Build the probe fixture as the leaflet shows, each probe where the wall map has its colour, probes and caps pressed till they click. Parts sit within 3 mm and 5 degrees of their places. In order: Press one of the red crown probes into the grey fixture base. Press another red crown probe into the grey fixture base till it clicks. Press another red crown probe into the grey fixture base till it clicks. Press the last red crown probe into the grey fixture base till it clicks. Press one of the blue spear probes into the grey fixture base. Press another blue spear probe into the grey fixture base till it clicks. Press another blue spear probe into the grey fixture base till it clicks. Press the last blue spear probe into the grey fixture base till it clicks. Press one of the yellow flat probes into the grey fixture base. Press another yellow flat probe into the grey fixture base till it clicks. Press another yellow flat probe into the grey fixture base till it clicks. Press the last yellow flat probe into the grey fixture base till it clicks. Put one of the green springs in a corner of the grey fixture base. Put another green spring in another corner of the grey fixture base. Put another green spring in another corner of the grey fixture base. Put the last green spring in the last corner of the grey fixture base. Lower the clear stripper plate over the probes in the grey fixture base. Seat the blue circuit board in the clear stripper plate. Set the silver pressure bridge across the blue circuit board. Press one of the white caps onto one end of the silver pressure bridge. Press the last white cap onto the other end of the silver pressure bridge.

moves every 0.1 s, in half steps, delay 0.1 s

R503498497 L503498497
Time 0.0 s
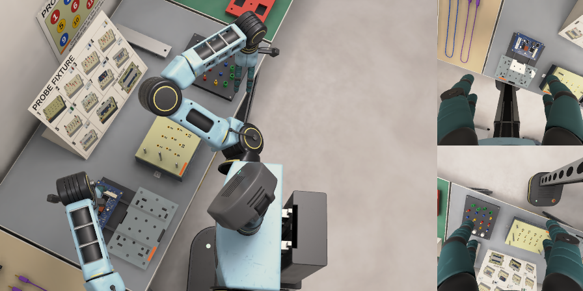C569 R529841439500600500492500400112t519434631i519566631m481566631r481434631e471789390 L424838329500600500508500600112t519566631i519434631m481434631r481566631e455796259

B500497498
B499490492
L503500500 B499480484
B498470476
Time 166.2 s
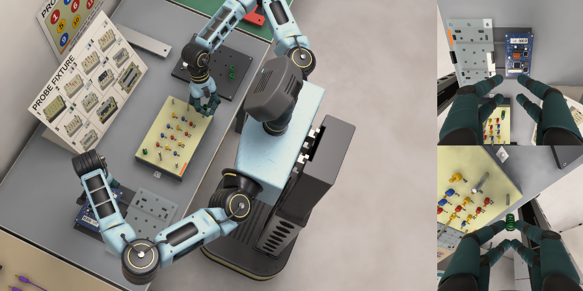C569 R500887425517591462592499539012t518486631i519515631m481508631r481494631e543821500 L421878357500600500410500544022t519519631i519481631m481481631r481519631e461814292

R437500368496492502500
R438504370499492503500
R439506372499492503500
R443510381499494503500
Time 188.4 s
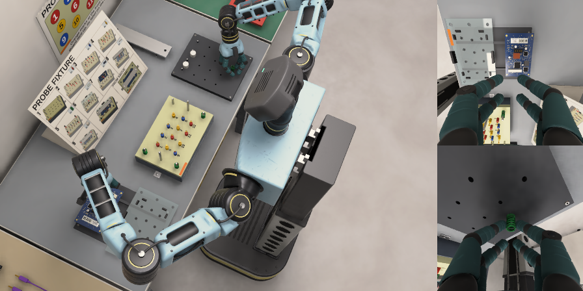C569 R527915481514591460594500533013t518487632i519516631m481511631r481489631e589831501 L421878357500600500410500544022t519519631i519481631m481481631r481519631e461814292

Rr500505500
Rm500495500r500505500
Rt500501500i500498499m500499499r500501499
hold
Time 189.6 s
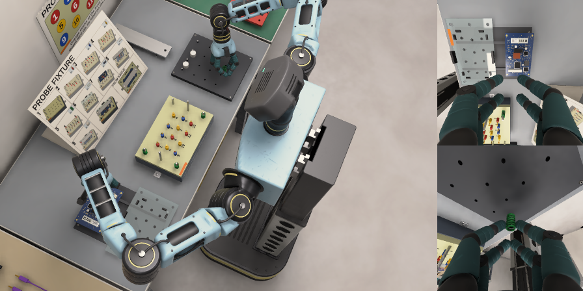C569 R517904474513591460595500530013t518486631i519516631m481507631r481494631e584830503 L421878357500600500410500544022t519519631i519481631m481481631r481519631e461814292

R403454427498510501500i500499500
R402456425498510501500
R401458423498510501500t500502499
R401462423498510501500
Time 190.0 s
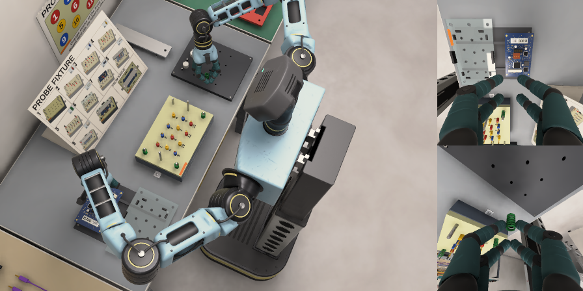C569 R500896462511591459597499525014t518487631i519516631m481507631r481494631e568826505 L421878357500600500410500544022t519519631i519481631m481481631r481519631e461813292

R400466424499510503500e389476480
R400472424499510503500
R407478429499510503500i500498499
R417486438499508503500
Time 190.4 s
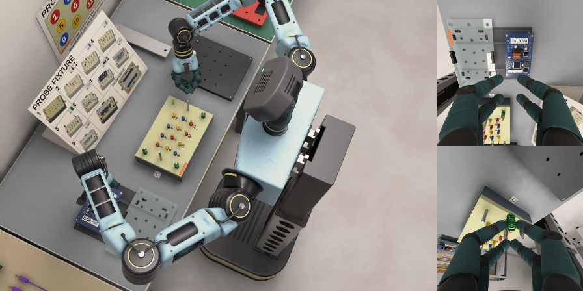C569 R483891450509591459598499520013t518487631i519516631m481507631r481494631e549822502 L421878357500600500410500544022t519519631i519481631m481481631r481519631e461814292

R437500450499508503500
R460514468
R481520483
Ri500498500
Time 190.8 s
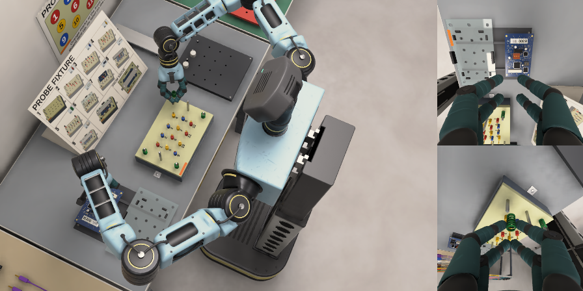C569 R473891442507591458599500516013t518487631i519516631m481507631r481494631e537822497 L421878357500600500410500544022t519519631i519481631m481481631r481519631e461814292

hold
hold
hold
hold
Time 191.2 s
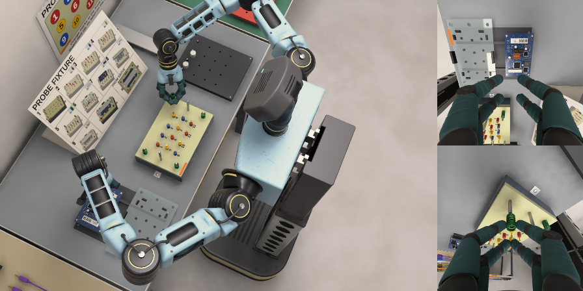C569 R472892441506591458599500516013t518487631i519516631m481507631r481494631e536822497 L421878357500600500410500544022t519519631i519481631m481481631r481519631e461814292

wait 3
Rt500501500
R503498501
hold
Rt500501500
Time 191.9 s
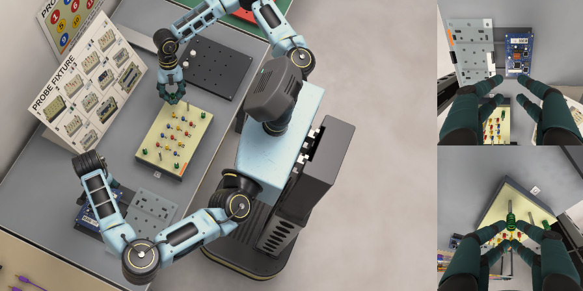C569 R472892441506591458599500516013t518487631i519516631m481507631r481494631e536822497 L421878357500600500410500544022t519519631i519481631m481481631r481519631e461814292

R503500501
hold
R503500501
hold
R502500499
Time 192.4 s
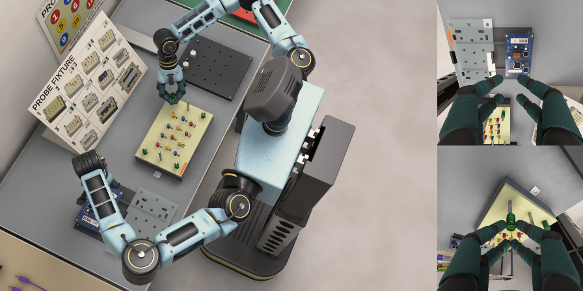C569 R472892441506591458599500516013t518487631i519516631m481507631r481494631e536822497 L421878357500600500410500544022t519519631i519481631m481481631r481519631e461814292

R500504500
R499508498
R502510499
R502512499
R503514501
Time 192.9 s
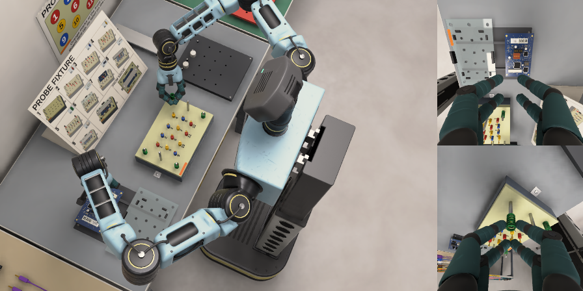C569 R472894441506591458599500516013t518487631i519516631m481507631r481494631e535823497 L421878357500600500410500544022t519519631i519481631m481481631r481519631e461814292

R502518499
R502524499
R502530499
R503532501
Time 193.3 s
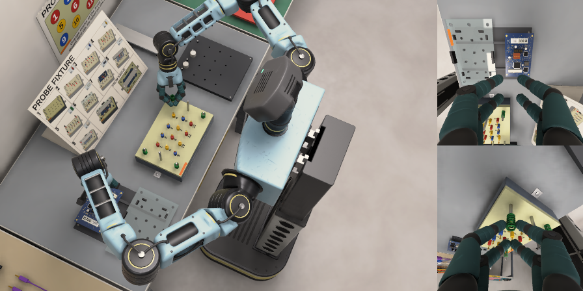C569 R472897441506591458599500516013t518487631i519516631m481507631r481494631e535824496 L421878357500600500410500544022t519519631i519481631m481481631r481519631e461814292

R503532501
R503528501
R503522501
R503516501
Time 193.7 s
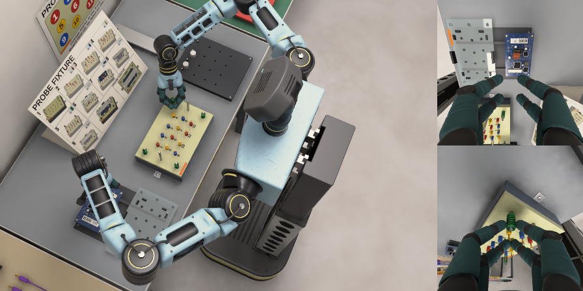C569 R472902441506591458599500516013t518487631i519516631m481507631r481494631e534827496 L421878357500600500410500544022t519519631i519481631m481481631r481519631e461814292

R502510499
hold
hold
hold
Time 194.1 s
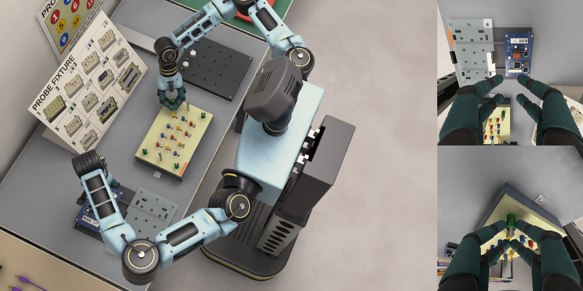C569 R472904441506591458599500516013t518487631i519516631m481507631r481494631e533828496 L421878357500600500410500544022t519519631i519481631m481481631r481519631e461814292

Ri500499500m500499500r500501500 L508500503
Rt500499500i500499500m500501500r500501500 L515500508
R503498501t500498500i500502500m500502500r500498500 L525500515
Rt500495500i500504500m500504500r500496500 L532502520
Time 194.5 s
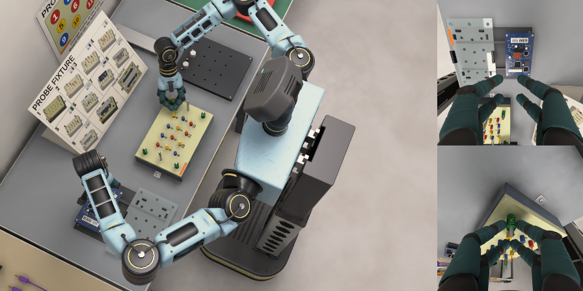C569 R472904441506591458599500516013t518487631i519516631m481507631r481493631e533828496 L422878357500600500410500544022t519519631i519481631m481481631r481519631e461814292

Rt500493500i500508500m500511500r500488500 L542504527
R504496500t500496500i500504500m500510500 L550504531
R504490498i500499500 L557504537
R502484499i500497500 L564506541
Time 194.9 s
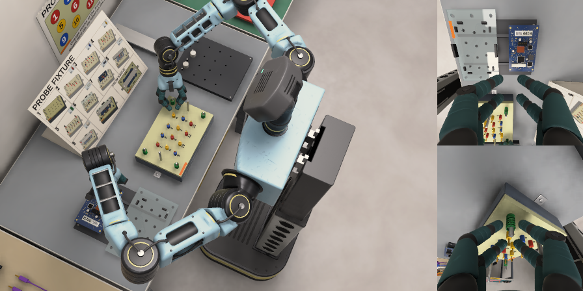C569 R472904441506591458599500516025t518481631i519522631m481515631r481485631e534828496 L428879361500600500410500544022t519519631i519481631m481481631r481519631e460814293

R502474499 L567508543
R501466497502500499500 L569508543
R497458493504504500500 L569506543
R490452485507508501500 L569506543502498499500e486484536
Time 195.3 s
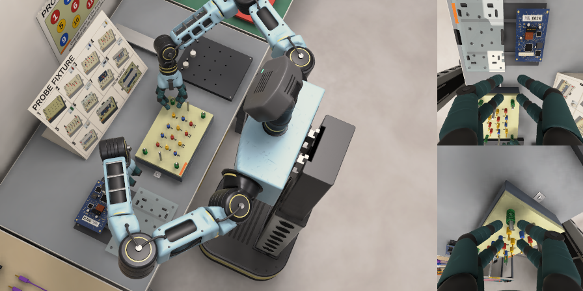C569 R472901441506591458599500516022t518481631i519519631m481519631r481481631e534826496 L438880368499600499410500544022t519519631i519481631m481481631r481519631e459813296

R484454476509514500500 L569506543
R481458469512518501500 L569508543
R477466465513520500500 L567508543
R476472463514520502500 L567508543
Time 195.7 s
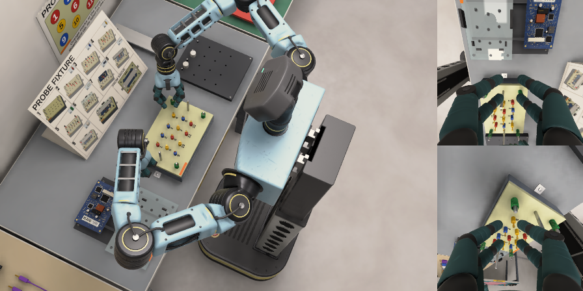C569 R469893438503593463600500509022t518481631i519519631m481519631r481481631e532821495 L450881376499600500410499543022t519519631i519481631m481481631r481519631e456810301

R474476464516522501500 L567506543
R474480464515522499500e461468465 L569506543
R474482464515522499500e460470462 L569506543
R476486463515522499500e461470459 L569508543
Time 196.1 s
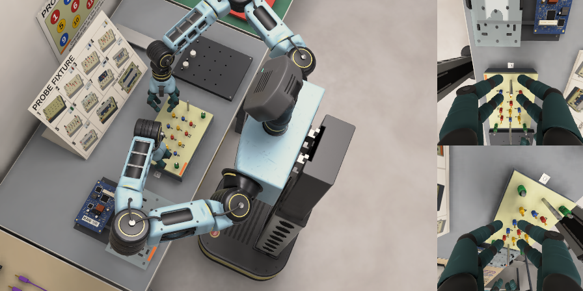C569 R465889432499596471600500497022t518481631i519519631m481519631r481481631e526816490 L460883383499600500410499543022t519519631i519481631m481481631r481519631e454808310

R476488463515520499500 L566508542
R474488464515520499500 L561506540
R474490464514520498500 L555504536
R473492462514522498500 L550504530
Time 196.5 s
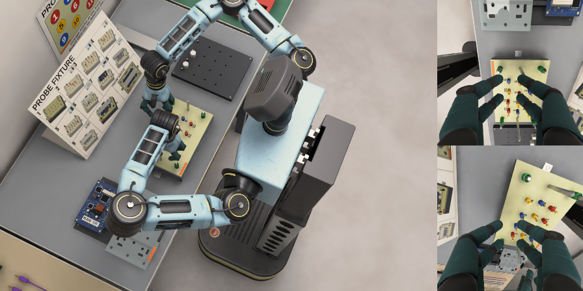C569 R460887427497598480599500484022t518481631i519519631m481519631r481481631e520812483 L471884391499600500410499543022t519519631i519481631m481481631r481519631e452807320

R473492462514522498500 L542504524
R476492463514522498500 L536504520
R477494465514520498500 L528502518
R478496468514518498500 L522502514
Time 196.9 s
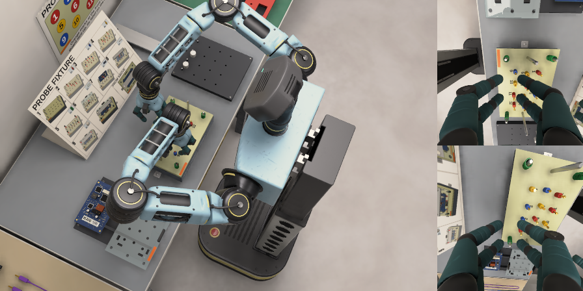C569 R455886421497599489596499472022t518481631i519519631m481519631r481481631e513809474 L478885395499600500410499543022t519519631i519481631m481481631r481519631e451806328

R480496472512516497500 Le502494514
R482496475510514498500
R485498478508512498500
R489498481506510499500
